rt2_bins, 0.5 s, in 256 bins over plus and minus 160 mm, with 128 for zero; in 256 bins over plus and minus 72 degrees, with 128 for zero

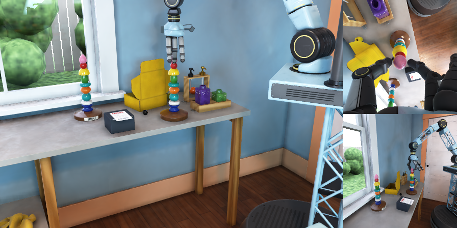R 702 -1 319, 1 1 -100, -53 85 0, 40, tips 0 -33 176, 30 124 157, 0 31 178, -30 125 157. Camera -100 1554 666, 44 -83 -35, -89 -46 -1

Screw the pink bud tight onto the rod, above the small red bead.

0 128 127 128 128 128 208 188 128 128 128 128 128 128 128 128 128 128 128 128
